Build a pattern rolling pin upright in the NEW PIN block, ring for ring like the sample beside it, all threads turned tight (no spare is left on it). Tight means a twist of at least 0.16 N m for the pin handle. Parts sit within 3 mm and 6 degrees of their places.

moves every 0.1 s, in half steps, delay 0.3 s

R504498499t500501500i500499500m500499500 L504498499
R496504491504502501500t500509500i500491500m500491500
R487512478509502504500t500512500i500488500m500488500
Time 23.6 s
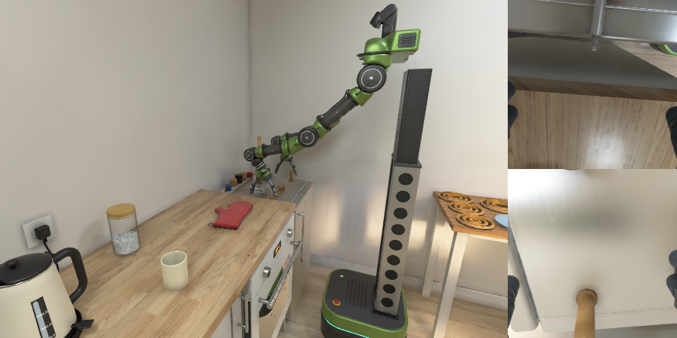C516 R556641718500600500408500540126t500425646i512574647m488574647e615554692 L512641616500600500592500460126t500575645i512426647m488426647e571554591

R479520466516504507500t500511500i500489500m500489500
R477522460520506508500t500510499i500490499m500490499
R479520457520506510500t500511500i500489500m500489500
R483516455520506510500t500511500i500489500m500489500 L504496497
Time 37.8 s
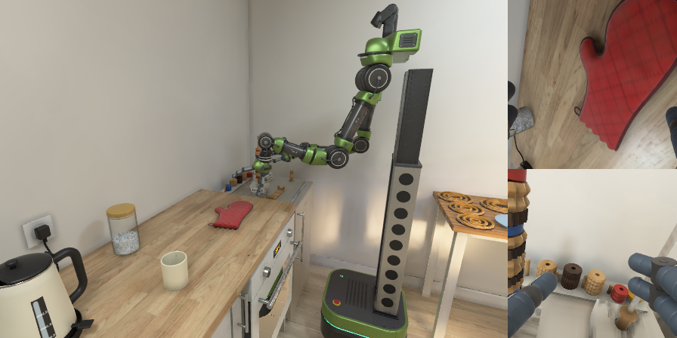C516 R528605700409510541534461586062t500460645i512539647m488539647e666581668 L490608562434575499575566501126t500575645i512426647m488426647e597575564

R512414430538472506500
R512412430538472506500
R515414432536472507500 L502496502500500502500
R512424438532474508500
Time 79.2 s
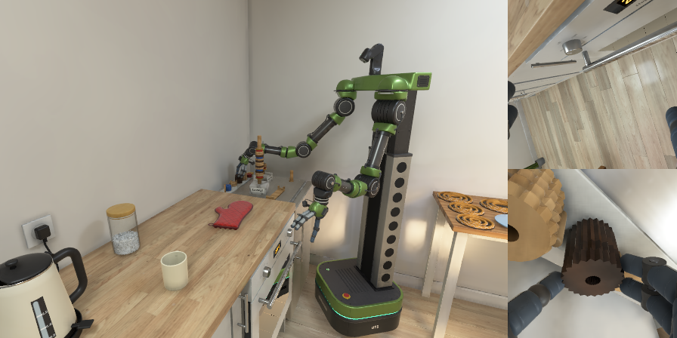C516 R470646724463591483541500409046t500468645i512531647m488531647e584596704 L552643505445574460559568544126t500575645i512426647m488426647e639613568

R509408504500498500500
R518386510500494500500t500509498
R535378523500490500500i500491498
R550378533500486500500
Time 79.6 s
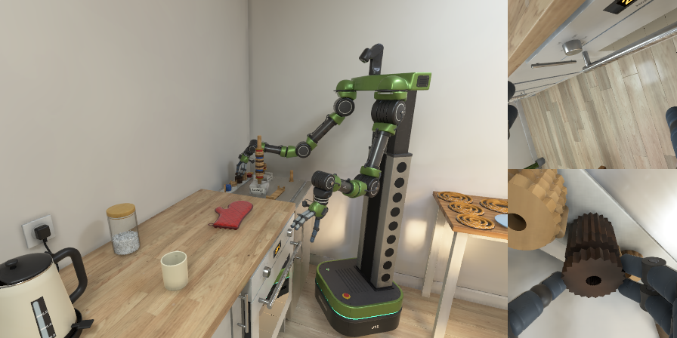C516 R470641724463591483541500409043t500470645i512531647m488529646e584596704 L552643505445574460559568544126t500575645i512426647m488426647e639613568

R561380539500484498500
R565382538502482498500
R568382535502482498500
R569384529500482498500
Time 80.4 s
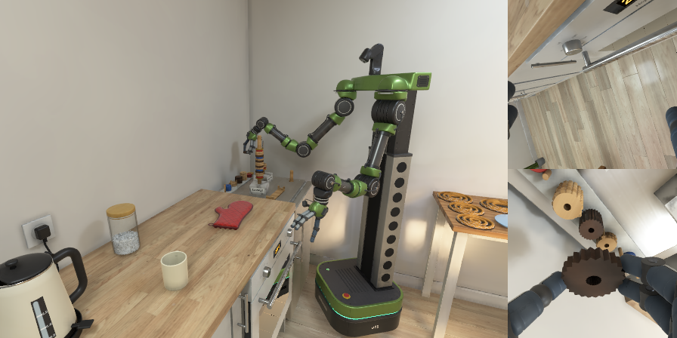C516 R487602733467592478555500416043t500470645i512531647m488529646e586597711 L552643505445574460559568544126t500575645i512426647m488426647e639613568

R599408512500484498500
R603430514500486498500
R588470511500488498500
R565506509
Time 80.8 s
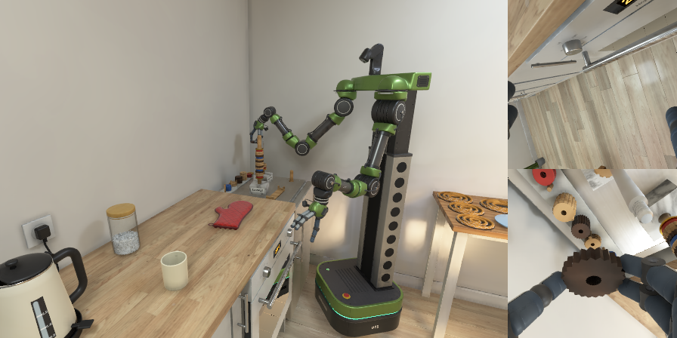C516 R501584736469592476562500422043t500470645i512531647m488529646e586595715 L552643505445574460559568544126t500575645i512426647m488426647e639613568

R536520505
R517514503500498500500
hold
R502500500
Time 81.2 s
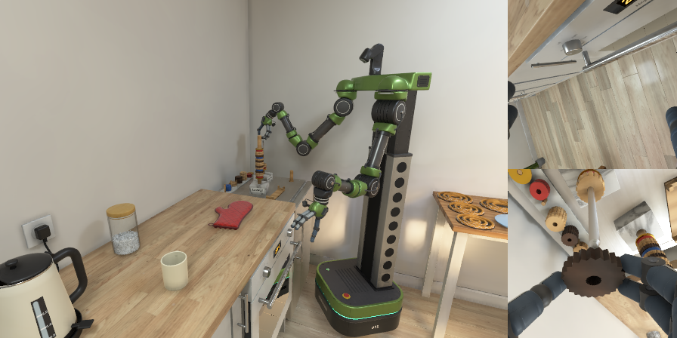C516 R515579737471592474567500426043t500470645i512531647m488529646e589597719 L552643505445574460559568544126t500575645i512426647m488426647e639613568

hold
hold
R500510500500500498500
R498522498501500496500
R498530498
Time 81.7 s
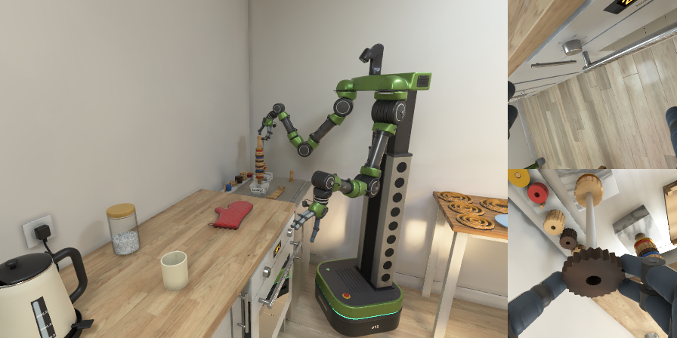C516 R515581737471592474568500426043t500470645i512531647m488529646e591598719 L552643505445574460559568544126t500575645i512426647m488426647e639613568

R500534498
R502538500
R504546499
R504570499
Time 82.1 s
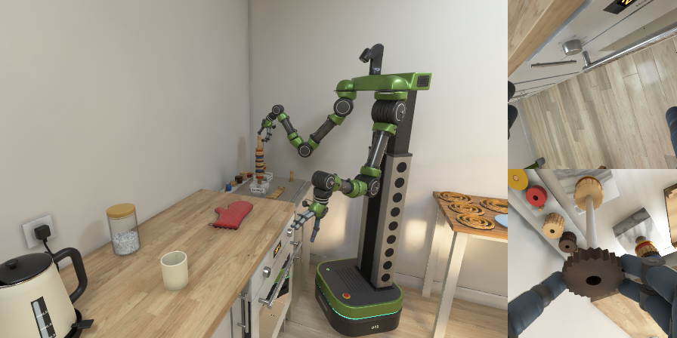C516 R515584737473593475568499426043t500470645i512531647m488529646e591599718 L552643505445574460559568544126t500575645i512426647m488426647e639613568

R502598500
R502622500
R502630500500500502500
R504628499
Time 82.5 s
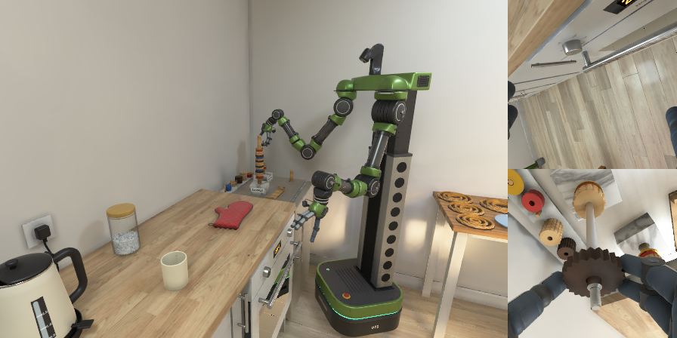C516 R515591737473593475568499426043t500470645i512531647m488529646e596603716 L552643505445574460559568544126t500575645i512426647m488426647e639613568

R504618499
R502592500
R502564500t500506499i500493499m500495499
R502534500t500502500i500498500m500498500
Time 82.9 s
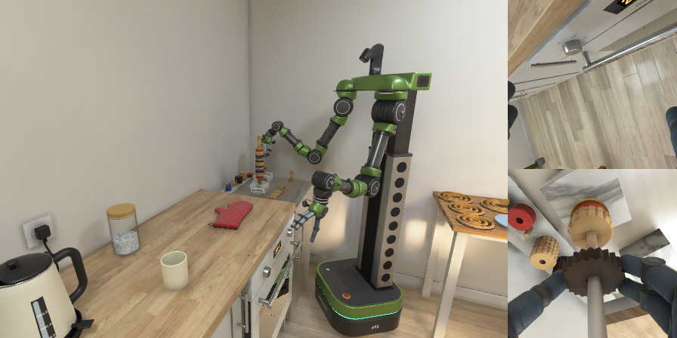C516 R515615737473593475568499426043t500470645i512531647m488529646e607610711 L552643505445574460559568544126t500575645i512426647m488426647e639613568

Rt500499500i500501500m500501500
Rt500498500i500502500m500502500
Rt500497500i500503500m500503500
Rt500496500i500504500m500504500
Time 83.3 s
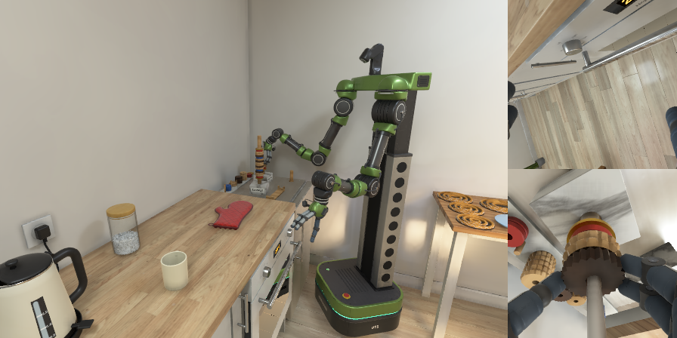C516 R515626737473593475568500426044t500469645i512531647m488530647e613612709 L552643505445574460559568544126t500575645i512426647m488426647e639613568

Ri500503500
Rm500503500
Rt500498500
hold
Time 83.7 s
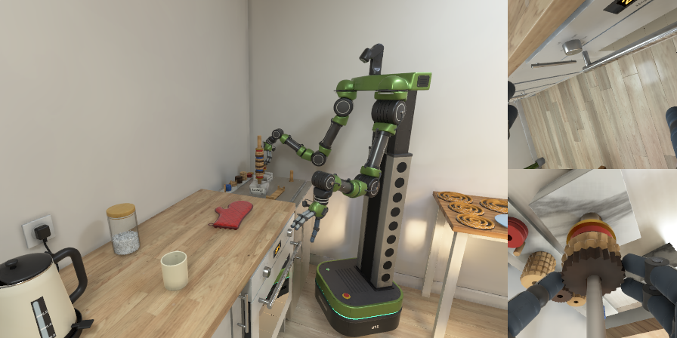C516 R515626737473593475568500426049t500467645i512534647m488532647e614612709 L552643505445574460559568544126t500575645i512426647m488426647e639613568

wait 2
R520494516t500497500i500503500m500503500
R539490533t500500501i500500499m500501500
R568488543498508500500i500499500
R588488541496516501500t500501500i500499500m500499500
R602492528494528501500
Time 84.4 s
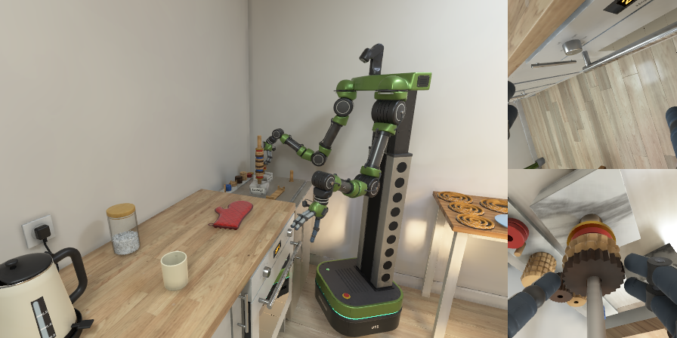C516 R516626738473593475568500426057t500463645i512536647m488536646e614613709 L552643505445574460559568544126t500575645i512426647m488426647e639613568

R609494512493536504500
R611496502491542504500
R611498496491544504500
R609498496491544504500
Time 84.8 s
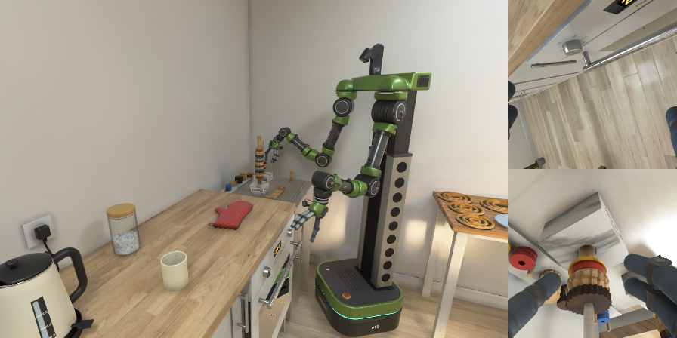C516 R530624745469592476560499420055t500463645i512536647m488536646e621615708 L552643505445574460559568544126t500575645i512426647m488426647e639613568

R609498496490542502500
R609498496490542502500
R607496496490542502500
R595498495491538504500
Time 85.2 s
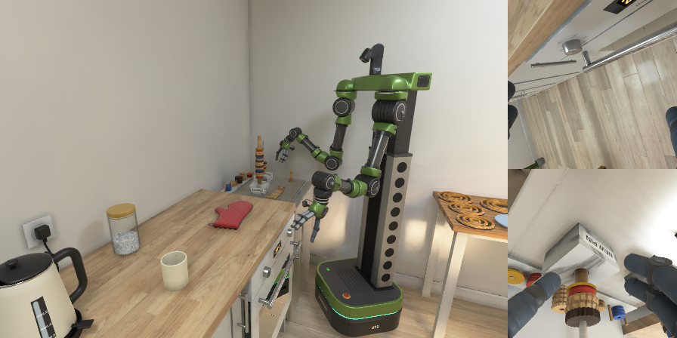C516 R546624744462590479541496409055t500463645i512536647m488536646e636618701 L552643505445574460559568544126t500575645i512426647m488426647e639613568

R575496497495530503500
R546498497496518501500
hold
hold
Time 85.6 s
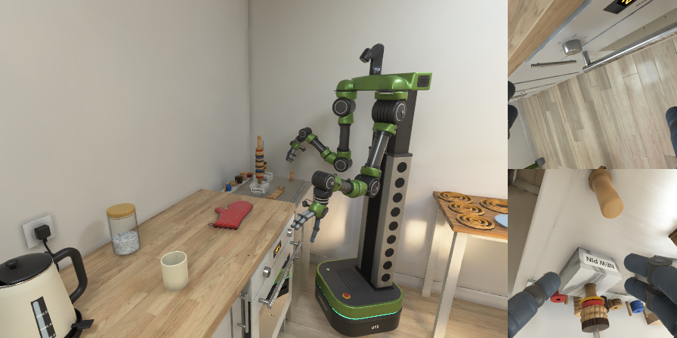C516 R565623744455588484515491402055t500463645i512536647m488536646e650619692 L552643505445574460559568544126t500575645i512426647m488426647e639613568

hold
hold
hold
B501502500
